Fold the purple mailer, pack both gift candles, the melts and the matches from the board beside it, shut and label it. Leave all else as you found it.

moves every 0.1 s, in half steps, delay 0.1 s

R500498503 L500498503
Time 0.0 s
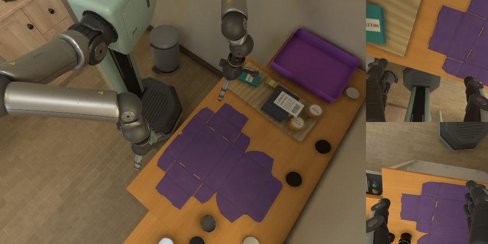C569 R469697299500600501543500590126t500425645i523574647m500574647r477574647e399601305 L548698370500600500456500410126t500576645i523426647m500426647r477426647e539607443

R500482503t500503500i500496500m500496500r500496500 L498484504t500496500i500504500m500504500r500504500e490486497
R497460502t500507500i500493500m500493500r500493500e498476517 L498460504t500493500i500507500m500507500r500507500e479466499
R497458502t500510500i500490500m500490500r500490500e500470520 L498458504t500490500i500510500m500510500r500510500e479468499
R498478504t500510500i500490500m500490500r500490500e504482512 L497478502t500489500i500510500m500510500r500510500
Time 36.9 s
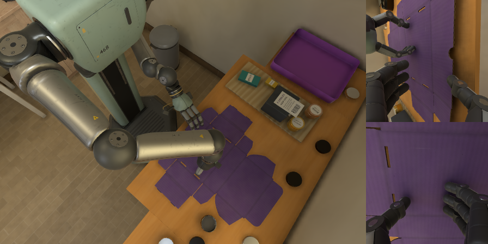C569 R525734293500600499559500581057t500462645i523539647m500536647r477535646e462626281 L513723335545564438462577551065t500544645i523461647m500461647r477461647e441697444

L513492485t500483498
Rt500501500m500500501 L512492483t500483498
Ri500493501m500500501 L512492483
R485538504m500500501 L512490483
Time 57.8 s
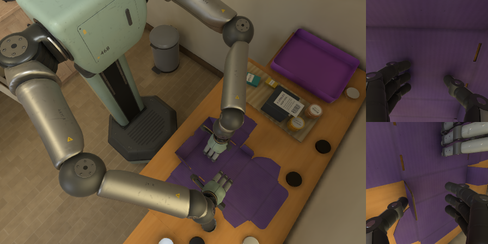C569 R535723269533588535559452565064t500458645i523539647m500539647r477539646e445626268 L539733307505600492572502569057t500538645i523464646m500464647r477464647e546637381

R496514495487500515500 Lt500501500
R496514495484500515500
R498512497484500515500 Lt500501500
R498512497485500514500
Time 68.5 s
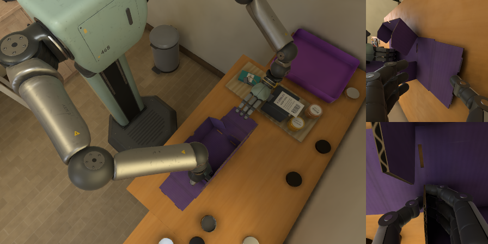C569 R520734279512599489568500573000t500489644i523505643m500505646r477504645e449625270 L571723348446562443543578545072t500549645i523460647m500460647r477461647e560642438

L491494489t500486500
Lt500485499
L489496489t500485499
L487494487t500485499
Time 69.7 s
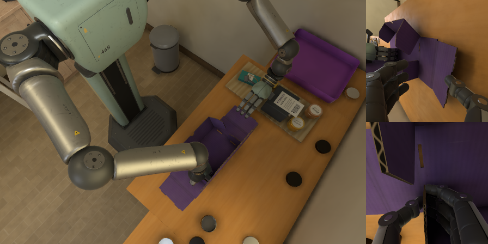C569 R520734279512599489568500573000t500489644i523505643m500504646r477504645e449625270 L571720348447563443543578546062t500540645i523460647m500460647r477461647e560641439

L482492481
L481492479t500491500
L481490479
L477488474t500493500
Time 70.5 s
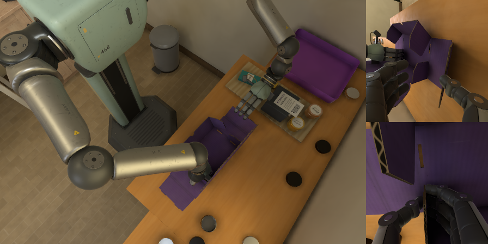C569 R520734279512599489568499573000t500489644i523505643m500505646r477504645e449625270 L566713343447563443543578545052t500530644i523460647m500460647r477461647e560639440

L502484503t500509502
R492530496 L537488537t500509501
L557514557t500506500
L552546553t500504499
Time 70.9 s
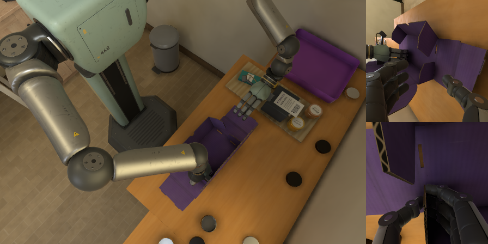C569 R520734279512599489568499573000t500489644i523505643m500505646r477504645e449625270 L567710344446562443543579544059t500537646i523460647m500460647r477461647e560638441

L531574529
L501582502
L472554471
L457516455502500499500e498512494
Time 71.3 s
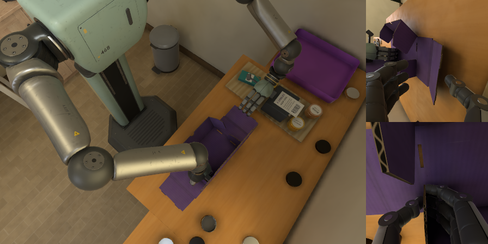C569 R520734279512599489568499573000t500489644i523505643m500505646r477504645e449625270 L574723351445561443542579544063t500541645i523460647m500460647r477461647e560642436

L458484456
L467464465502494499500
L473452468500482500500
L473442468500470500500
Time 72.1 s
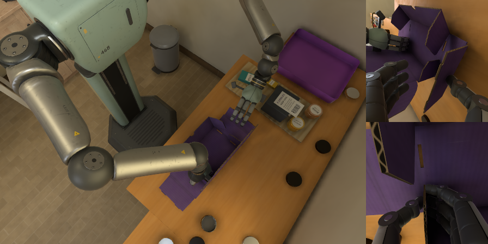C569 R520734279512599489568499573000t500489644i523505643m500505646r477504645e449625270 L560710335463562431530578555065t500543645i523460647m500460647r477461647e557644452

L459474451498464501500
L465486456498468501500t500498500
L480496475500482500500t500497500
hold
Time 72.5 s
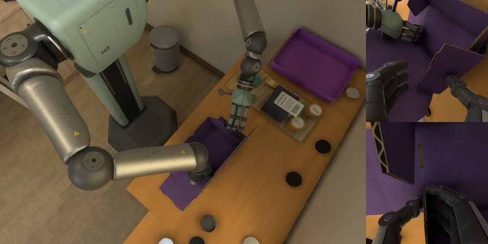C569 R520734279512599489568499573000t500489644i523505643m500505646r477504645e449625270 L552703325482562423514579560064t500542645i523460647m500460647r477461647e555647454

hold
hold
L513502536504494502500
L528500577509486505500
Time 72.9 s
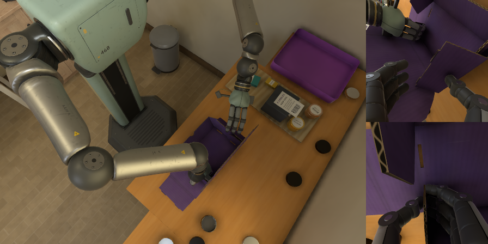C569 R520734279512599489568499573000t500489644i523505643m500505646r477504645e449625270 L552703325484562423513579561063t500541645i523460647m500460647r477461647e555647454

L532498597511484507500
L531500595511484507500
L533504588516482508500t500501500
L534508580521480511500e488460540
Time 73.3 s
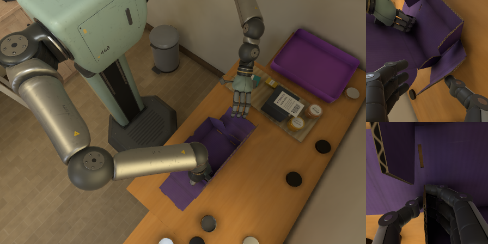C569 R520734279512599489568500573000t500489644i523505643m500505646r477504645e449625270 L558703344490567426502574567062t500540645i523460647m500460647r477461647e551640469

L537510573523478513500
L536514566523476513500
L530530555524478514500
L520548542522480516500
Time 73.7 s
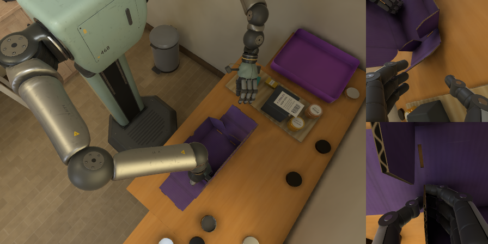C569 R520734279512599489568499573000t500489644i523505643m500505646r477504645e449625270 L566706361495577436484562576063t500541645i523460647m500460647r477461647e548633476

L506572523522482518500
L491586502516482520500
L470570478504482522500
L451542460493484523500
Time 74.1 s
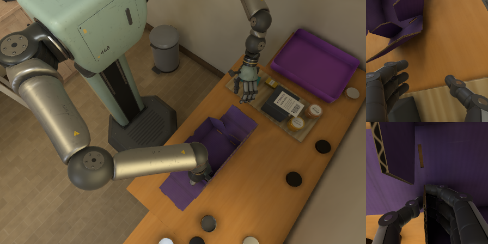C569 R520734279512599489568499573000t500489644i523505643m500505646r477504645e449625270 L568720367492584447465547581063t500541645i523460647m500460647r477461647e550637472

L438516447486484524500
L437502443480484523500
L437494443477486523500
L442486446476486521500
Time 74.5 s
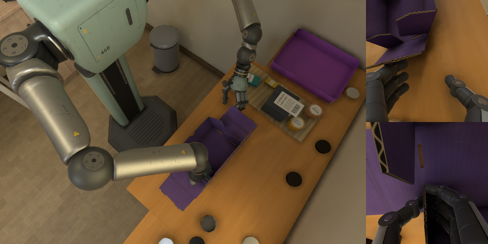C569 R520734279512599489568499573000t500489644i523505643m500505646r477504645e449625270 L556726357484577438447546571063t500541645i523460647m500460647r477461647e550644470

L445482446473488521500e493518501
L447482445473490521500i500501500
L447480442474490523500
L454482442476492521500
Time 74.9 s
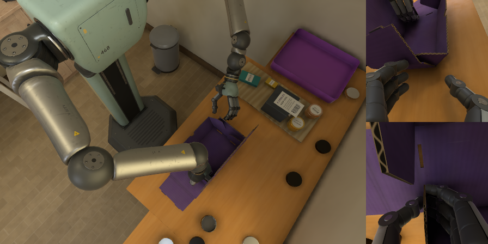C569 R520734279512599489568499573000t500489644i523505643m500505646r477504645e449625270 L544722345479560423433549556063t500541645i523460647m500460647r477461647e548649469

L487488444484496512500
L517496451497500502500m500501500
L517502464513498490500m500502500
L506502478524494481500
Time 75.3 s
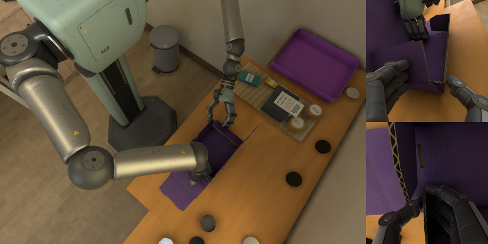C569 R520734279512599489568500573000t500489644i523505643m500504646r477504645e449625270 L541718334477549416426548548065t500542645i523461647m500459647r477461647e547655465

L495502487529494475500m500502500r500499500
L492502486530496474500
L492504486533498474500
L492504486533500477500
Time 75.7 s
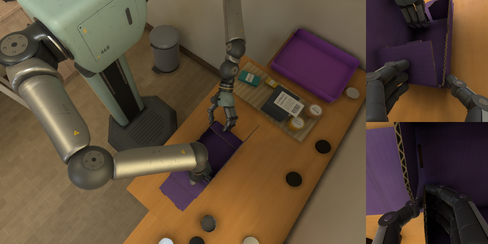C569 R520734279512599489568500573000t500489644i523505643m500504646r477504645e449625270 L542718332491566425431550553065t500542645i523461647m500459646r477461647e550654459

L493506485533504477500t500498500e524492423
L493506485534506478500m500503501
L493506485537508479500
L493508485536512482500
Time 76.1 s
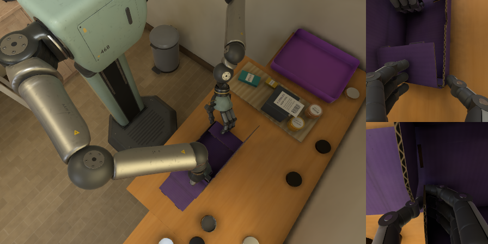C569 R520734279512599489568500573000t500489644i523505643m500504646r477504645e449625270 L541719331504581442438548562065t500543645i523461647m500460646r477461646e555653446

L493510485537514486500t500497500
L493510485539516488500m500502501e509472389
L493512485531518494500m500501501r500498502e507460408
L492512483526518500500t500496500m500501501e506458429
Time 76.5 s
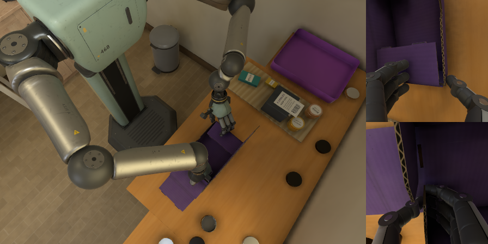C569 R520734279512599489568500573000t500489644i523505643m500504646r477504645e449625270 L541719331513592463447538576064t500543645i523461647m500461646r477461645e558649425

L490512485524516504500m500500501r500496503e502466440
L488516481523518507500m500499501e498466438
L486524478527524512500t500495500r500494504e493462429
L483532478532528515500m500498501r500492504e487466421
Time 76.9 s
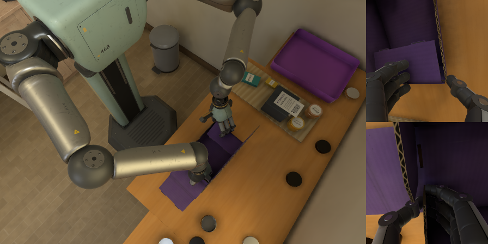C569 R520734279512599489568500573000t500489644i523505643m500504646r477504645e449625270 L542718330513596476453528584062t500543645i523461647m500463647r477464644e559640413

L478542479534532517500m500497501r500490505e480476419
L472552481532534518500r500487507e474484419
L468556492524538517500t500494500r500485508e482492448
R501504494500500500500 L502502493500500500500t500494500i500501500m500499500e500502500
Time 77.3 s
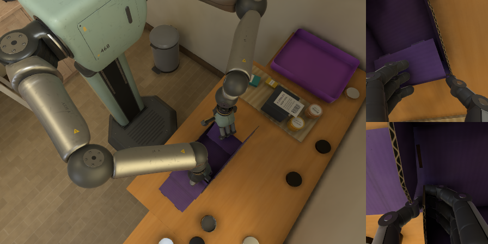C569 R520734278512598488568500573000t500489644i523504643m500504646r477504645e449625270 L542718328508599491466511593062t500542645i523461647m500462647r477473640e557630400

L503502495500492500500t500498500r500475511e501506504
Lt500501500m500501499r500470507
Lr500471504
L496514501t500502500r500469503
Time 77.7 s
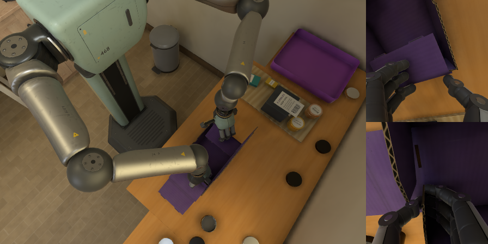C569 R519734277512599488569501572000t500489644i523504644m500504646r477504645e448625270 L543716326510599491467512593060t500538645i523461647m500460647r477474646e557628400

Lr500469502
Lm500501500r500467501
R501508504 L499516498502502506500m500502500r500466501
R501512504 L489512509493498511500r500465500e509504528
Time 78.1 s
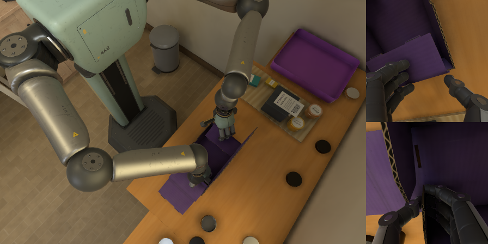C569 R519734277512599488569501573000t500488645i523504644m500504646r477504645e448625270 L542716327509599491467511594061t500539645i523461647m500460647r477471646e557628400

R501518504 L478506520485494517500r500464500e518500555
R502524506 L469508519481486512500r500467498e516502556
R501528507 L466514512482478504500r500480498e507514535
R498534504 L477514506482474496500r500514500
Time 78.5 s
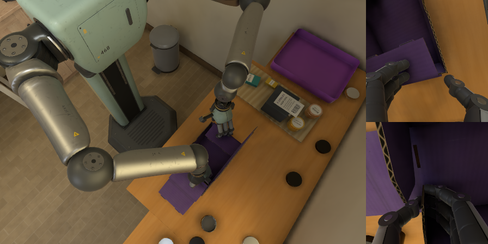C569 R520734277512599488569501572000t500488645i523503643m500503646r477503645e449625270 L538717330504598481459519589061t500539645i523461647m500461647r477441648e560628409

R498538504 L488514497481474495500r500501500
L505512486488480497500m500502500r500503500
L517510474496488498500r500501499
L518508471508500501500r500508499
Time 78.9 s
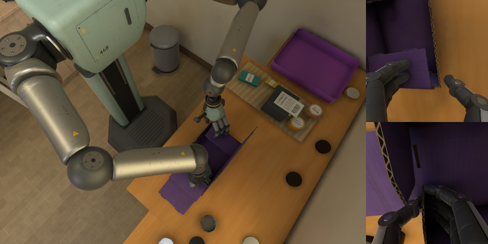C569 R520734277512598487569501572000t500488644i523503643m500503646r477503644e449625270 L534719329511595470445531577060t500539645i523461647m500461646r477442647e561632413

L507506477520510502500r500511500
R499538506502498499500 L503508485524516504500r500513500
L501514489526520507500t500500499r500514501
L503520495525522509500r500514501
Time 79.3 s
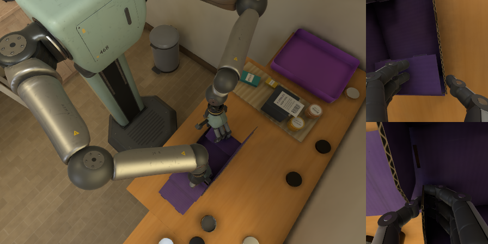C569 R520734277512599488569501572000t500488644i523503643m500503646r477503644e449625270 L535719324509597479448523582062t500542645i523461647m500462647r477447646e558631404

L507524499523522507500t500494500i500503500m500503500r500503501e483486452
L509526505522522508500t500486498i500507499m500507499r500504500e483478452
L512524506519520508500t500481497i500509499m500509499r500505500e484488460
L512516506514512505500t500488498i500505499m500505499r500505500e489498476
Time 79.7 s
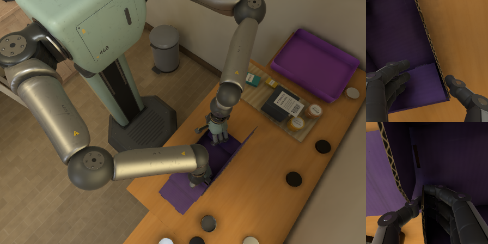C569 R520734277512599488569501572000t500488644i523503643m500503646r477503644e449625271 L535724324501600494462506592056t500538645i523464647m500464646r477454647e555628394

Lt500491499i500505500m500505500r500507500e495500491
Lt500496500i500502500m500502500r500505500
L513504500500500500500t500498500i500501500m500500501r500504500
Lt500500501i500499500r500503500
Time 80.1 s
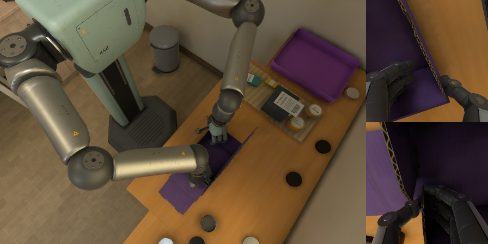C569 R520734277512599488569501572000t500488644i523503643m500503646r477503644e449625270 L534725325498600499467500594043t500532644i523471646m500471646r477455646e554628391

Li500498500m500498500r500502500
Lt500500501r500501500
L507500502t500501500i500497500m500497500r500501500
L504498505502502499500t500504500i500494500m500494500r500502500
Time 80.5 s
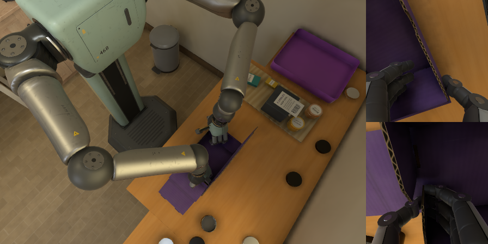C569 R520734277512599488569501572000t500488644i523503643m500503646r477503644e449625270 L535726324498600499467500595048t500535645i523469646m500469646r477456646e554628391

L503496510499514496500t500506500i500491501m500491501r500504501
L505496516495526494500t500506500
L508498514493528495500t500505500m500495500r500506500
L510502510495524497500t500504500i500498500
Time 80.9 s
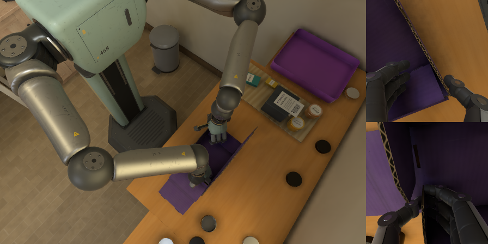C569 R520734277512599488569501572000t500488644i523503643m500503646r477503644e449625270 L535725326500600497477503597060t500540645i523462647m500462647r477456647e555627393

L511504507497522500500t500502500r500506500
L511504507497520500500t500501500r500506500
L512504506496520501500t500499500
L514504505496520501500r500506500
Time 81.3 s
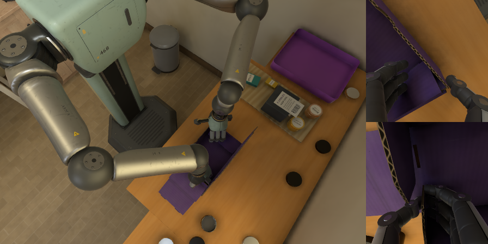C569 R520734277512599488569501572000t500488644i523503643m500503646r477503644e449625270 L536725328501600494495506600065t500543645i523460647m500460647r477458647e557626397

L515504503496520501500r500506499
L514502502496518501500
L510502500497512500500
hold
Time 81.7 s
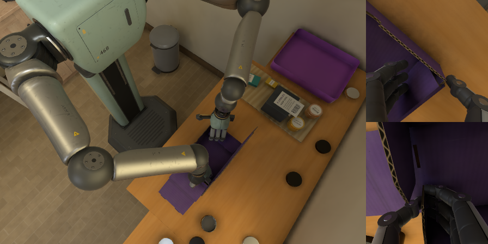C569 R520734277512599488569501572000t500488644i523503643m500503646r477503644e449625270 L538725328500599490510510599065t500542645i523460647m500460646r477460646e558626401

hold
L509504498499512496500t500499500i500501500m500501500r500503500e500492500
L515506496495526491500t500495500i500505500m500505500r500501500e501488502
L518508494493530488500t500492500i500508500m500508500r500500501
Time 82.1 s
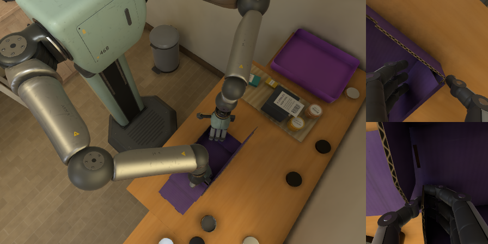C569 R520734277512599488569501572000t500488644i523503643m500503646r477503644e449625270 L539726328500599489517511598064t500542645i523460647m500460646r477461646e558625401

L515510493492532486500t500489500i500511500m500511500
L513510490492532486500t500488500i500512500m500512500
L510508490492532486500t500488500i500511500m500508500r500501500
L507508489490532485500t500498499i500500499m500500499r500502499
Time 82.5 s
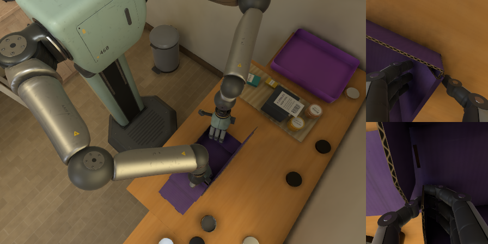C569 R520734277512599488569501572000t500488644i523503643m500503645r477503644e449625270 L542727327507598482541514590046t500532645i523470647m500469647r477461647e559624402

L509510488490532485500t500500499i500497499m500499499r500502499
L506514488490532485500t500496498i500503499m500504499r500508499
L503516488490530487500r500507500e502500506
L502512493494518492500t500495499m500505500e501502504
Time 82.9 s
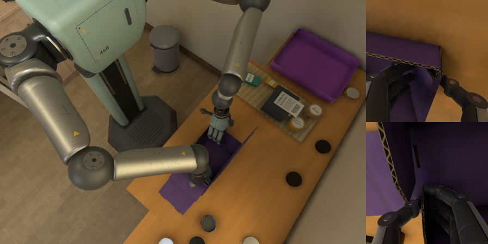C569 R520734277512599488569501572000t500488644i523503643m500503645r477503644e449625270 L543729324513595473563513576039t500528644i523471646m500471646r477464646e559624404

Lt500497500r500503500e501504504
Lt500496500i500504500m500502500r500502500
Lt500495500i500505500m500503500r500503500
L500502497t500494499i500506499m500503500r500503500
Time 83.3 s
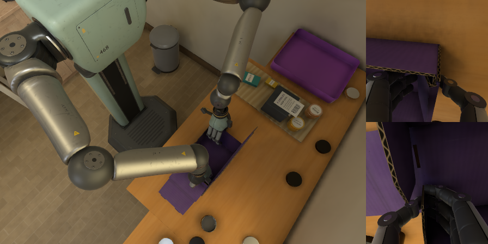C569 R520734277512599488569501572000t500488644i523503643m500503645r477503644e449625271 L544730323514594469569513571030t500524644i523474646m500476646r477469646e559625405

Lt500493499i500506499m500504500r500504500
Lt500492498i500507499m500504500r500504500
Lt500491497m500504499r500504499
L500502497497502502500t500490497i500507499m500504499r500504499
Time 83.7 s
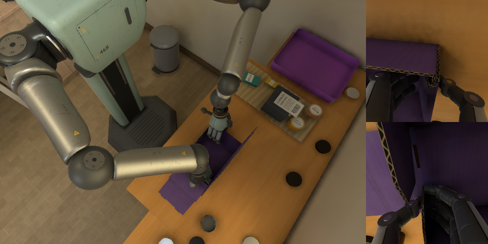C569 R520734277511599488569501572000t500488644i523503643m500503645r477503644e449625271 L544730323514594469569513571025t500522644i523477646m500479646r477473646e559625405

L502500499491504505500t500489496m500504499r500504499
L500500500489504506500t500488497i500506499
L500500500491504507500t500488496i500506498m500504499r500503499
L500498500491504507500t500488496i500507498m500504499r500503500
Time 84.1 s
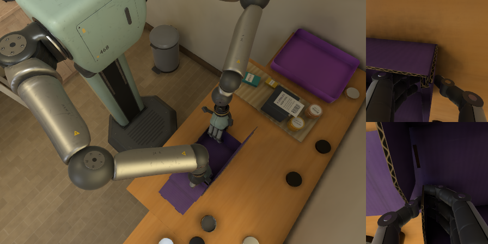C569 R520734277511599488569501572000t500488644i523503643m500503645r477503644e449625271 L544730324512593465570517569019t500519643i523481646m500483645r477478645e561626409

L500498500489504509500t500488496i500507498m500505499r500504500
L499498498489504509500t500488496i500507498m500506499r500504500
L499498498489506509500t500487495i500507498m500506499r500504499
L499498498488506507500t500487495i500507498m500506499r500504499
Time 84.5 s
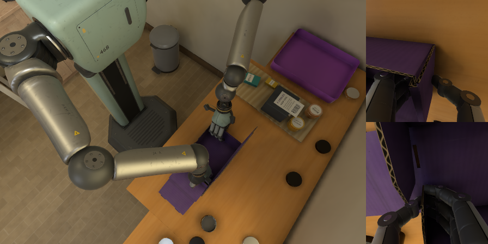C569 R520734277511599488569501572000t500488644i523503643m500503645r477503644e449625270 L545730325506591458571525566012t500515642i523485645m500486645r477481645e562627417

L499500498489504506500t500486494i500506498m500506498r500504499
L498500497492504506500t500486494i500506498m500506498r500504499
L496498495t500486494i500506498m500506498r500504499
Lt500485494i500507498m500507498
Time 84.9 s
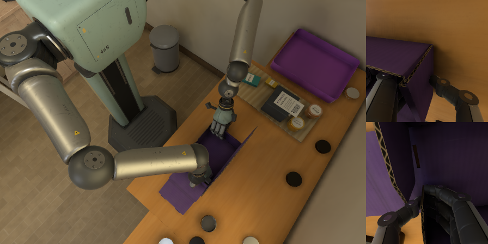C569 R520734277511599488569501572000t500488644i523503643m500503645r477503644e449625270 L546730326501588452571533562005t500512642i523489645m500489645r477486644e562628423

Li500508498m500508498r500503500
Rt500518492i500496500m500493497 Lt500484493m500509497
R498536504t500508497i500498500m500497499r500498499 Lt500482492i500509497m500510497r500504499
R498532504t500499500i500499500m500501500r500501500 Lt500481491i500510496m500511496r500505498
Ri500501500 Lt500480490i500511496r500506498
R497528505m500501500r500501500 Lm500512495
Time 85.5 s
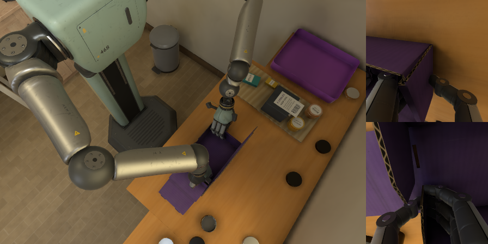C569 R520734277512599488569501572000t500487643i523503642m500504645r477504644e449625270 L546730326501588452571533562004t500511643i523489645m500489646r477488644e562628423

R497498505t500499501i500502501m500502500r500502500
R497454505t500498501i500503501m500503500r500503500
R500412503t500495501i500507502m500508501r500508501
R497390502t500491500i500514503m500515501r500513502 Lt500486494i500508497m500509497r500503499
